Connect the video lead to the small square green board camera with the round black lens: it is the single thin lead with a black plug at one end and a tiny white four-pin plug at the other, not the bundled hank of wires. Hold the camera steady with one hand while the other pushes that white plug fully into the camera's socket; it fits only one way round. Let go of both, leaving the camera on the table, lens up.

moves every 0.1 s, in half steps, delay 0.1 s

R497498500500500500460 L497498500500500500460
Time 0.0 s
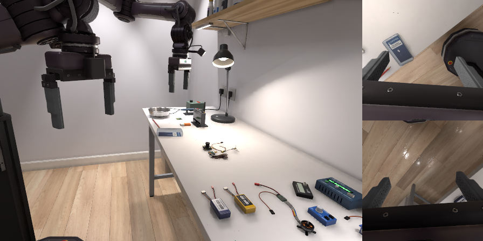C516 R457528349500600500546500589110e375505327 L503527459500600500454500411110e440445493

R504496501500496497460 L499496499500498500460
R517494502497490492460 L500494497500496500460
R530490506496484486460 L503490497501496499500e508484500
R543488509495476482460 L508488497500494497460e513480498
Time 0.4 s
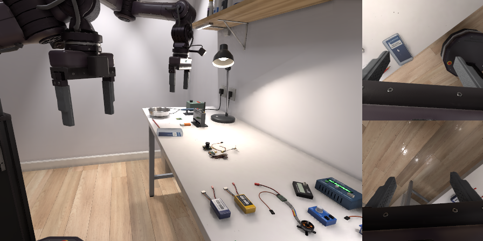C516 R461527349505600498539499592076e377505327 L504526458500600500456500410093e441443492

R552484512493472478500 L508486497499492499460e514482496
R554482511493472475500 L508486497499490499467
R552482512495472476500 L507486498501490499500
R552482512495472476500 L507486498501490499500
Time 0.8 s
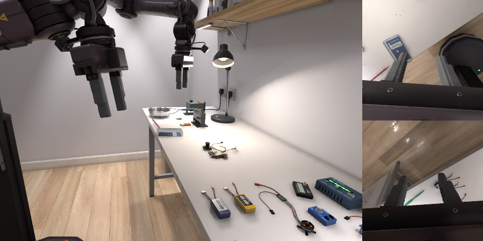C516 R474524352523597496519500598051e382503324 L506523458501600500463500407046e442441492

R550480513492472476500 L507486495500492500500
R546480515490472478500 L507486495499492499500
R545478516490472478500 L508486497500490497500
R543474518490472478500 L508486497501490499500
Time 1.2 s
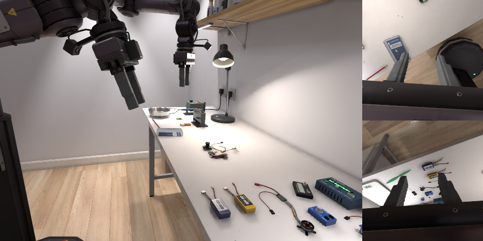C516 R485519356540592496497506600051e387501321 L509521457502600500469500405046e444439491

R542474519489472479500 L508486497501492499500
R542474519489472479500 L508486497499492499500
R541474521489472479500 L508486497499492499500
R539474519489472479500 L508486497501490499500
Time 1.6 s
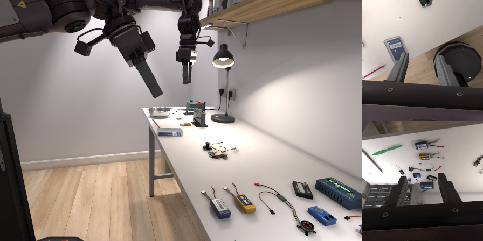C516 R497513361556583499475518595051e392499317 L512518456503600500476501403046e446437491

R538474521489472479500 L507486495501490499500
R534472522486472479500 L507486495499492499500
R531472523486472479500 L507486498499492499500
R530472524486472479500 L508486500501490499500
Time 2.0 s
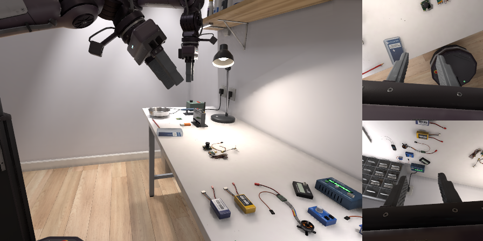C516 R504508365566575503461531587051e398495312 L514516456503600500482501402046e448435490

R528472525486474479500 L508486497501490499500
R530472524485474481500 L507486495500492497500
R528472523485474481500 L507486495499492499500
R524472524485472481500 L508486497500492500500
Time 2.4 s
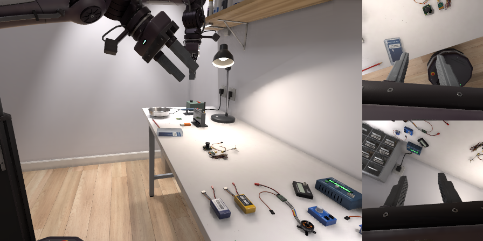C516 R511503371575565509450547573051e404489307 L516513455504600500489501401046e449433489

R521474524485472481500 L508486497501492499500
R520474526483474480500 L506488497500490497500
R517474526483474480500 L507486498500490497500
R516474528483474480500 L507486498500492500500
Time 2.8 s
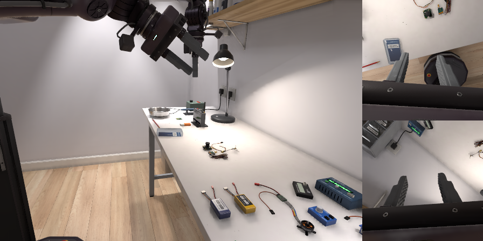C516 R517497377581555518445563555051e410483303 L519511455506600501497501400046e451430488

R514474526482474481500 L508486497500492500500
R515474525482474481500 L508486497500490497500
R514476526485474481500 L507486495500490497500
R510476525483474480500 L506486497500492500500
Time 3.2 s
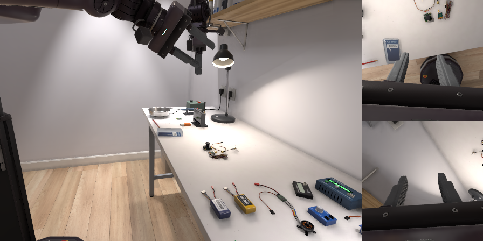C516 R521492383584546528447577534051e414476300 L522508454506600501504501400046e453428487

R507478522482476481500 L507486498500492500500
R507480522482476481500 L508486497500490497500
R504482525481474480500 L507486495500490497500
R504482522481476480500 L508486497501492499500
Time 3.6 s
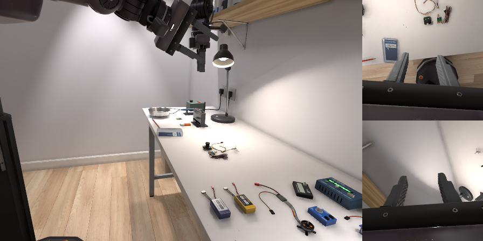C516 R523488388584538538455588512051e418470298 L524505453507600502511501401046e454425485

R504480522482476481500 L508486497500492500500e516474485
R501480523482474481500 L506486497499492499500e512472487
R501484520482476481500 L507486495500490497500
R498486517481476480500 L507486498501490499500
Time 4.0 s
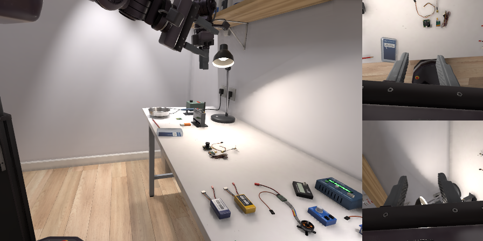C516 R524485393581533548468594491051e421465297 L527503453508600502517501402046e456421484

R495486517481476480500 L507486498501492499500
R498488514481476480500 L508486497500492497500e511472485
R497488516481476480500 L508486497499490499500
R495486514482476481500 L506484497500490500500
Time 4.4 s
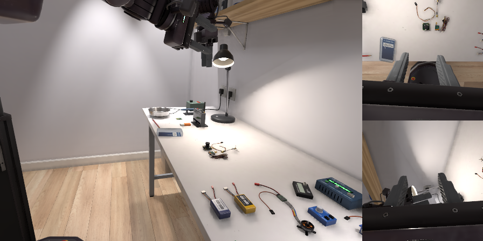C516 R525482397576529558486595472051e423459296 L529500452508600503524501403046e458416481

R494488513482476481500 L506486497501492499500
R493490510481476480500 L508486497500492497500e509474484
R490492508482476478500 L508486497499492499500
R490490505482476478500 L507484498501490499500
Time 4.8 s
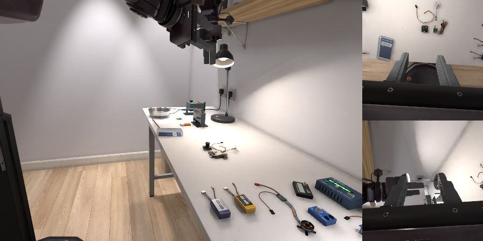C516 R524480400569527567507590457051e425454296 L532498452509600503530500405046e459412479

R490492502482476481500 L506488497501490499500e512480481
R492492503482476481500e512466505 L506486497499492499500e512476481
R493494502484478482500 L506486497499492499500
R492494503488484486500 L504490498501494499500
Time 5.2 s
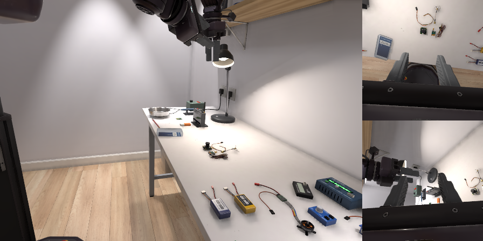C516 R523479401560527575528581449051e427447295 L534495451510599504537500407046e460408476

R493498502493490493500 L500494500
R496496499497496497500 L497496500500498500500
hold
hold
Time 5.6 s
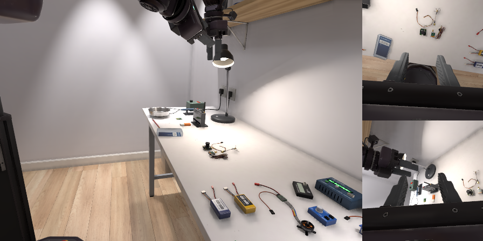C516 R522479401558528577533578447051e427446295 L535495451509599504539500408046e461408476

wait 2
R496498499 L496496499
R493498499 L493494499
R491496498 L491494498
hold
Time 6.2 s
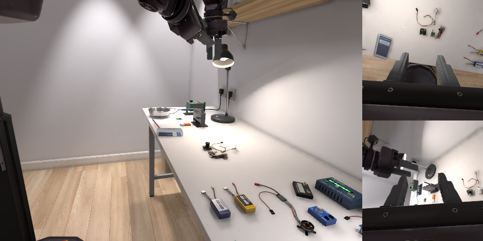C516 R522478401558528577533578447051e427446295 L534494451509599504539500408046e460408476

L494498500
hold
hold
R497502500 L496500499
R496508499e502512507 L496508499e504508496
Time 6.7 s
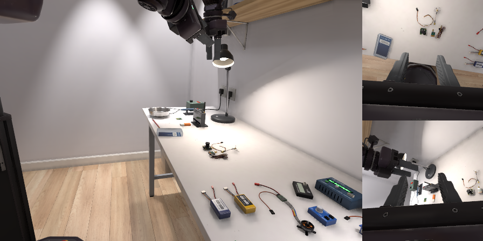C516 R522479401558528577533578447051e427446295 L534495451509599504539500408046e460408476

R496516499e503520506 L496516499e504518496
R496524499e503526506 L494522500e504526493
R497530500e503534506 L497528500e504530493
R499536499e502542507 L497536500e505538494
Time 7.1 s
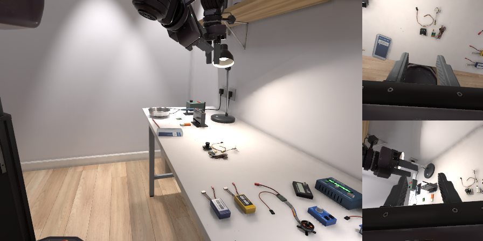C516 R522485401558528577532578447051e427451295 L534500451509599504539500408046e460414476

R497542497e502544507 L496544499e505540494
R496550499e502548507 L496550499e505542494
R496550499e502550507 L496548499e505544494
R496546499e502548507 L496544499e505544494
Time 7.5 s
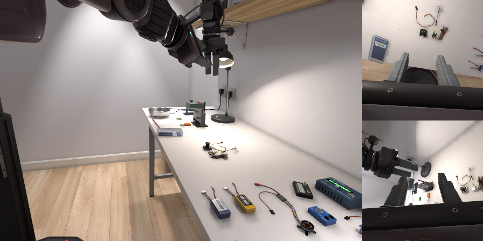C516 R522496401558528577532578447051e427462295 L534511451509599504539500408046e461424476

R496540499e502544507 L496540499e504540496
R496534499e502540507 L497536500e504536496
R496532499e503536506 L497532500e505532494
R496532499e503536506 L494532500e503534494
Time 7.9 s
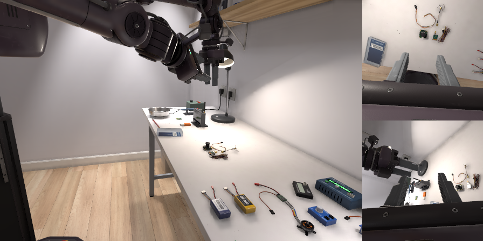C516 R522504401558528577532579447051e427471295 L534520451509599504539500408046e461433476

R497536500e503540506 L496536499e504538496
R497538500e502542507 L496536499e505538494
R497540500e502542507 L497538500e505536494
R496538499e503540506 L497538500e505536494
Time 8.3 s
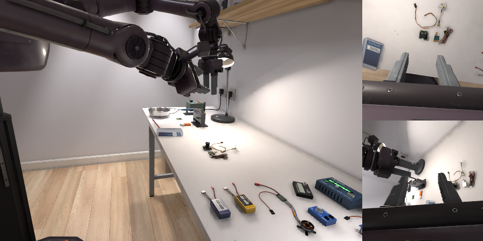C516 R522513401558528577532578447051e427480295 L534529451509599504539500408046e461442476

R496536499e502540504 L496536499e504538496
R497534497e503538506 L496534499e504536496
R497536497e503538506 L496534499e504534496
R499534499e503538506 L497534500e504534496
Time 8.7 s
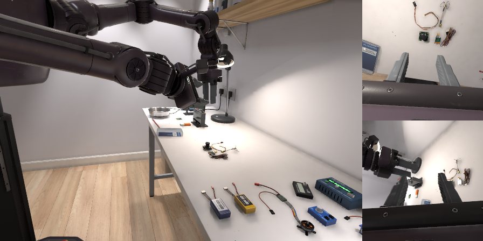C516 R522522401558528577533578447051e427488295 L534538451510599504539500408046e461450476

R497534500e503540506 L497536500e504536496
R496534499e502540504 L497534500e504536496
R496534499e502538504 L496532499e504534496
R496534499e503536506 L496532499e504534496
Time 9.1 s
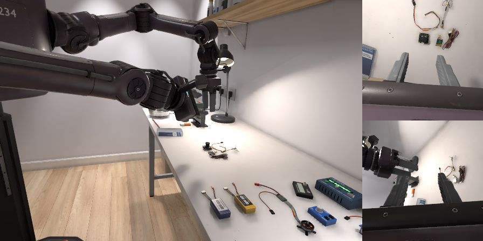C516 R522530401558528577532578447051e427496295 L534546451509599504539500408046e461459476

R497536500e503538506 L496536499e504534496
R497536500e502540507 L497538500e504536496
R497534500e503538506 L497534500e504534496
R496532499e502536504 L497532500e503534494
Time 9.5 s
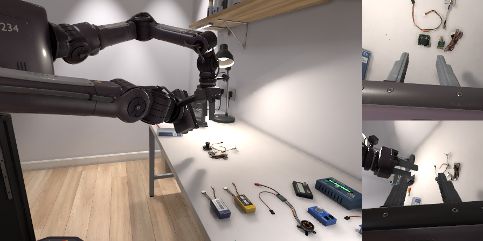C516 R522538401558528577532579447051e427505295 L534554451509599504539500408046e461467476

R496536499e502540504 L496534499e504536496
R497536497e503538506 L496534499e504536496
R499536499e503538506 L497536500e504536496
R497536500e503540506 L497536500e504536496
